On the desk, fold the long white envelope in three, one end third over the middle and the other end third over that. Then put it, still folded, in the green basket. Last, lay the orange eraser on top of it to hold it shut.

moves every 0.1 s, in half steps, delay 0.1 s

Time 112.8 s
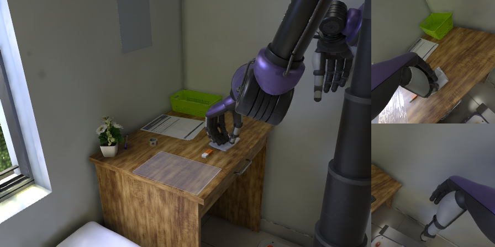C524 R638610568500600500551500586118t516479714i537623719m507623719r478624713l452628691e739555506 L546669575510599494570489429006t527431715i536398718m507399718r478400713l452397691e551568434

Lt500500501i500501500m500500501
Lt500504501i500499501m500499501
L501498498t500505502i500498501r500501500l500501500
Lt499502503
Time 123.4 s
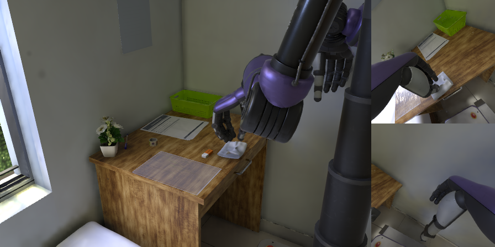C524 R638610568500600500551500586118t516479714i537623719m507623719r478624713l452628691e739555506 L551653557508600498580492441013t526438718i537398720m507398719r478397713l452394691e551572417

L503458495507512510500
L501478498502508506500
L500492500
hold
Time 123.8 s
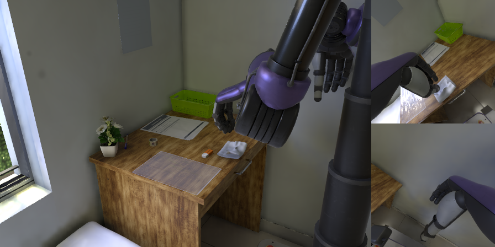C524 R638609568500600500552500586118t516479714i537623719m507623719r478624713l452628691e739555506 L551645556500600503576501436013t526438718i537398720m507398719r478397713l452394691e548572412

hold
L505510496504496505500t500504500i500496500m500496500r500496500l500496500
L511522495510490512500t500506500i500494500m500494500r500494500l500494500
L519536492514486519500
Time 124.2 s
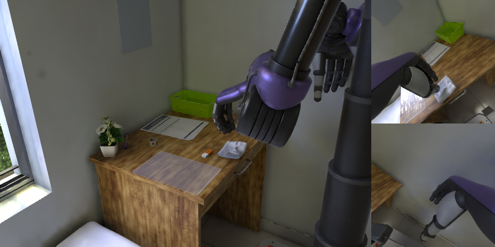C524 R638609568500600500552500586118t516479714i537623719m507623719r478624713l452628691e739555506 L551647556499600504578503437017t526440718i537396720m507396719r478395713l452392691e549572412

L519542492517484524500e544510502
L521548492518484526500e545510510
L517546495515486523500
L512538497511490516500
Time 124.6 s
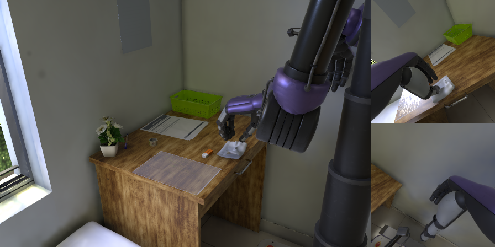C524 R638610568500600500552500586118t516479714i537623719m507623719r478624713l452628691e739555506 L553656556481597514582524449025t526444718i537392720m507392719r478391713l452388691e559575410

L506530498507496508500
L499526498502500506500
L498524499501500502500
L498522501502500499500
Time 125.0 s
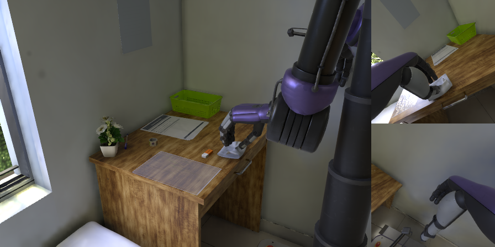C524 R638609568500600500552500586118t516479714i537623719m507623719r478624713l452628691e739555506 L553663556473595518582532453025t526444718i537392720m507392719r478391713l452388691e565576411

L498518501
L500516500501500502500
L500514500
L499514498
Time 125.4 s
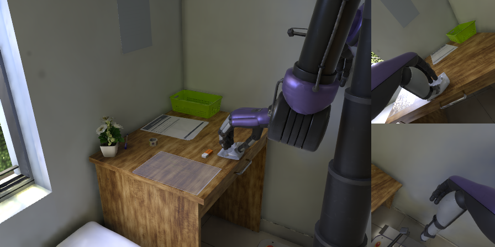C524 R638609568500600500551500586118t516479714i537623719m507623719r478624713l452628691e739555506 L552667557472594519582533453024t526443717i537392720m507392719r478391713l452388691e566576413

L499514498t501502501
L499514496t501503501
Lt501505501
Lt501506502
Lt501507502
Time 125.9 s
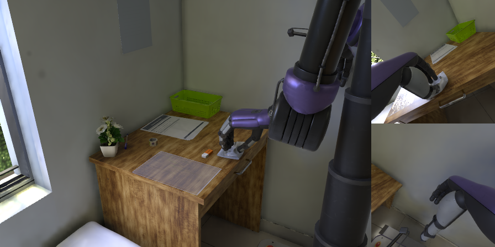C524 R638609568500600500552500586118t516479714i537623719m507623719r478624713l452628691e739555506 L552668557473594519582533453021t526440717i537392720m507392719r478391713l452388691e567576413

Lt501508502
Lt501509502
L499510498500500500500t501509502
L496512499496500495500t501510502e480494518
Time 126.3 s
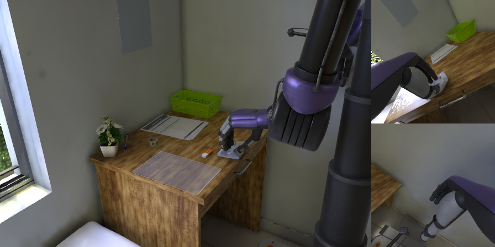C524 R638610568500600500551500586118t516479714i537623719m507623719r478624713l452628691e739555506 L552668557473594519582533453022t526441717i537392720m507392719r478391713l452388691e566576413

L492516500490500486500
L488518503488500479500t501511503
L487518504484500475500
L488518501485500477500t502512503
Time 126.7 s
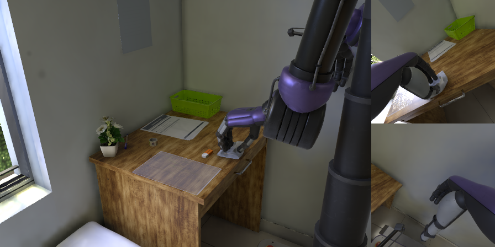C524 R638609568500600500551500586118t516479714i537623719m507623719r478624713l452628691e739555506 L551668557483598513585521452023t526441717i537392720m507392719r478391713l452388691e563575414

L492518500488500481500
L497516497495500489500
Lt502512503
hold
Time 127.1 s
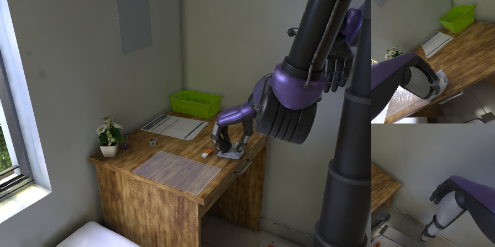C524 R638610568500600500551500586118t516479714i537623719m507623719r478624713l452628691e739555506 L549669558499600503587502450024t526443717i537392720m507393719r478391713l452388691e560574418

L507514494
Lm499499501
Li500493499m500492500r500491500l500491500
Li499493500m500492499r501492499l500486501
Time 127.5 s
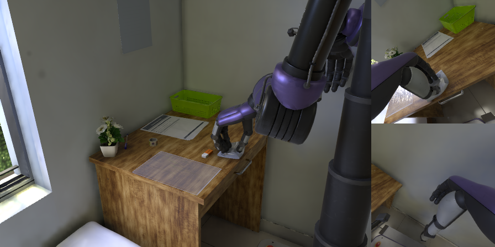C524 R638609568500600500552500586118t516479714i537623719m507623719r478624713l452628691e739555506 L549669558499600504587503450026t526445718i537393720m507393719r478391713l452388691e560574418

Li499493500m501492499r501491500l501486501
Li500491500m500491500r501490500l501487500
Li500492500m500490501r500489501l500491499
Li500490500m499489501r499489500
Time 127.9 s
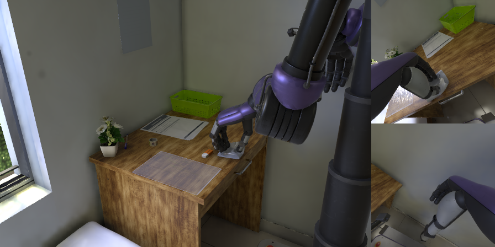C524 R638609568500600500552500586118t516479714i537623719m507623719r478624713l452628691e739555506 L549669558499600504587503450035t526445718i536385719m508383718r479380712l452371692e560574418

Li500489501m500489501
hold
Lr500499500
hold
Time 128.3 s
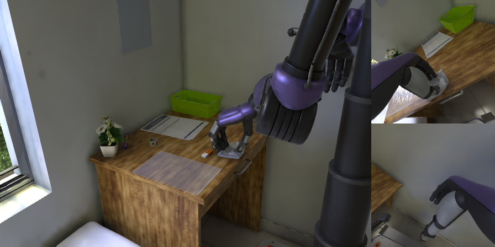C524 R638609568500600500552500586118t516479714i537623719m507623719r478624713l452628691e739555506 L550669558499600504587503450041t526444718i536377719m507375718r478369713l452366691e560574417

hold
L502514493502500506500
L504510493505500509500
L506510492505500509500
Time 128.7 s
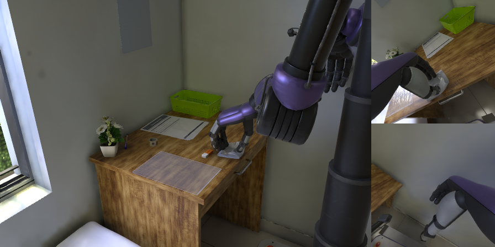C524 R638610568500600500552500586118t516479714i537623719m507623719r478624713l452628691e739555506 L550669558497600505586505450043t526444718i536376719m507373718r478369713l452366691e560574417

L507510494505500509500
L505510494
hold
hold
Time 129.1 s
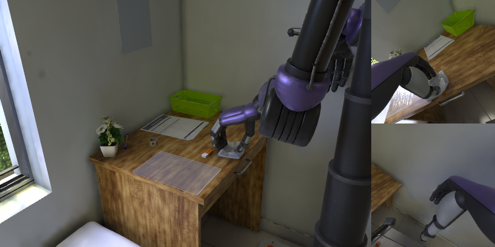C524 R638609568500600500552500586118t516479714i537623719m507623719r478624713l452628691e739555506 L550668558492599508586511450048t526445718i536371720m507370719r478369713l452366691e561575416

hold
Li500493500m500493501r500493500l500493500
Li500488500m500488501r500487500l502494500
Li500488500m500489500r500487500l502494500
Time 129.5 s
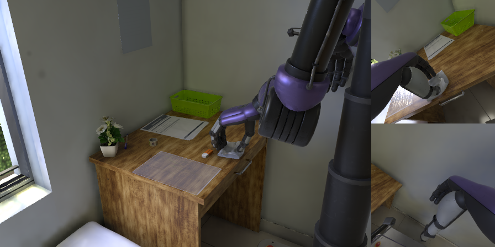C524 R638609568500600500552500586118t516479714i537623719m507623719r478624713l452628691e739555506 L550668558493599507586510450052t526445718i536367720m507366719r478365713l452362691e561575416

Li500490500m500491500r500491500l501496500
Ll500496500
Ll499496500
Ll499496500
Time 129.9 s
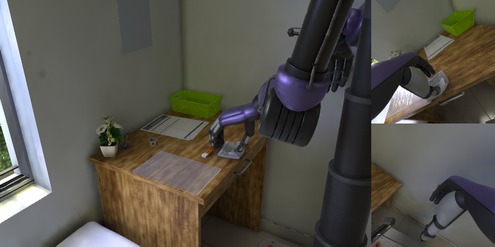C524 R638609568500600500551500586118t516479714i537623719m507623719r478624713l452628691e739555506 L550668558493599507586510450064t526446718i536355720m507355720r478354713l453355691e561575416

Ll499496500
Ll499496500
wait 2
L501512498496500495500e483494522
L498510499492500486500
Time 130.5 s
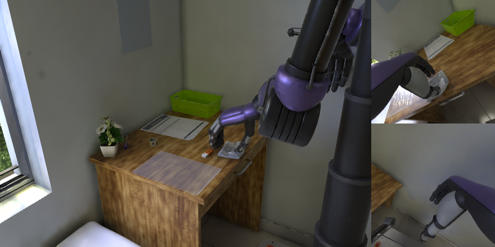C524 R638609568500600500551500586118t516479714i537623719m507623719r478624713l452628691e739555506 L550669558493600507586509450064t526445718i536354720m507355720r478354713l452350691e561575416

L494506502489500482500
L496502501491500484500
L500500500496500493500
Lm500499500
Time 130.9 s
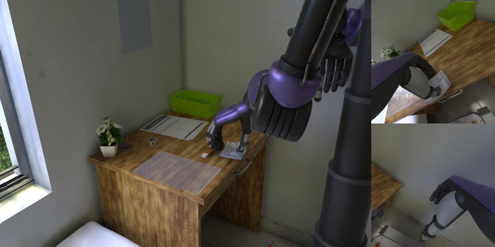C524 R638610568500600500551500586118t516479714i537623719m507623719r478624713l452628691e739555506 L549669558506600500586495450071t528452720i536354720m507355719r478354713l452350691e558573419

Lm499499500
L503502497m499499499
Lm499499499
hold
Lt500485498m500500501
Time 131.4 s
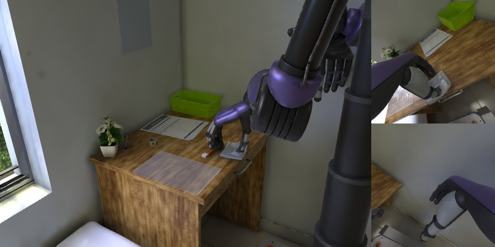C524 R638609568500600500551500586118t516479714i537623719m507623719r478624713l452628691e739555506 L549669558505600500587496450073t528453720i536354720m506353719r478354713l452350691e558573420

Lt502471495m501501501
Lt502471495
Lt503477495
Lm501502500
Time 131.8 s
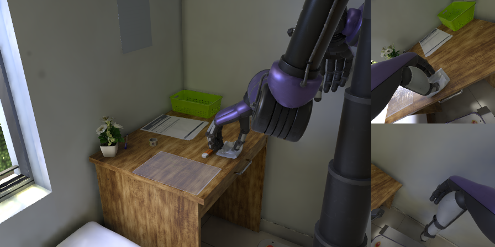C524 R638609568500600500552500586118t516479714i537623719m507623719r478624713l452628691e739555506 L549669558505600500587496450048t529428716i536353720m507354719r478354713l452350691e558573419

hold
Lm500501500
hold
Lm499501499
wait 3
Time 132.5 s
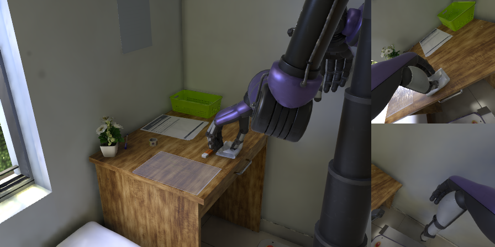C524 R638609568500600500551500586118t516479714i537623719m507623719r478624713l452628691e739555506 L549669558505600500587496450039t531420714i536353720m507355719r478353713l452350691e558573419

Lt504482492m500500501
hold
Lt503484492
Lt502490494
Lt501492495
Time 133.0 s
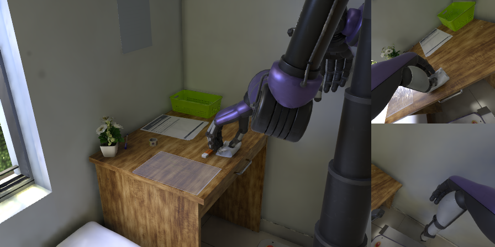C524 R638609568500600500551500586118t516479714i537623719m507623719r478624713l452628691e739555506 L549669558505600500587496450027t534407709i536352720m506354720r478353713l452350691e558573419

hold
hold
hold
hold
L503502497504500505500
